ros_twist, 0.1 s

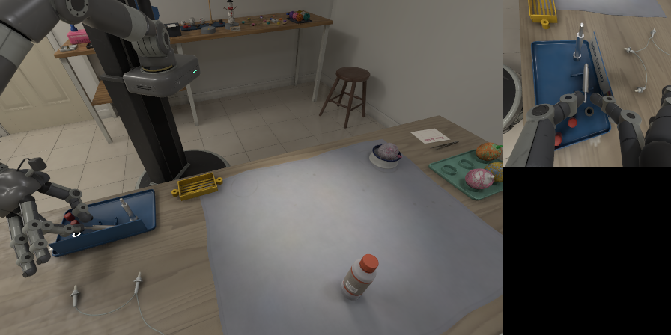R 244 -634 805, 62 12 -78, 39 -90 17, 10, tips 0 -17 176, 30 125 157, 0 16 178, -30 124 157. Base. Camera 770 -785 1273, -27 68 -68, 94 35 -3

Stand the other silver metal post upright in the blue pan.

twist: {linear: {x: 0.000, y: -0.002, z: -0.016}, angular: {x: -0.04, y: -0.09, z: 0.00}}
gripper: {position: 0.010}
thumb: {thumb_x: 0.000, thumb_y: 0.000, thumb_z: 0.000}
index: {index_x: 0.000, index_y: 0.000, index_z: 0.000}
middle: {middle_x: 0.000, middle_y: 0.000, middle_z: 0.000}
ring: {ring_x: 0.000, ring_y: 0.000, ring_z: 0.000}
cmd_vel: {linear: {x: 0.000, y: 0.000}, angular: {z: 0.00}}
